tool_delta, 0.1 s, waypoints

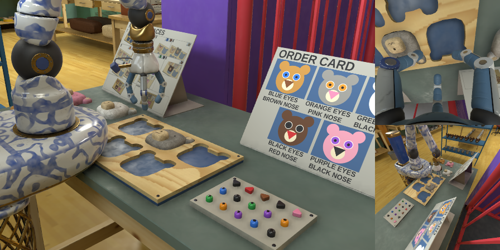R -123 380 1102, 1 100 -1, -4 1 100, 63, tips 0 -40 147, 34 20 146, -33 20 147. Base. Camera 488, 0 38 92, 100 0 0

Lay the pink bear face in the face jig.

R544556499499501522501t500500500i501501501m500500500 B500500500
